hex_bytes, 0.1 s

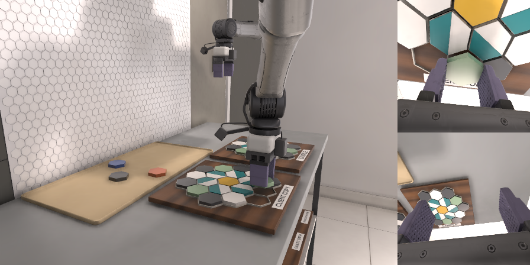R 101 44 1196, 0 100 0, 47 0 88, 94. L 147 254 625, 0 100 0, 47 0 88, 47. Base. Camera 309, 0 23 97, 100 0 0

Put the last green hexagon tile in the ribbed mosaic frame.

8008008008008008000007F77FE8078008008009BE800800800
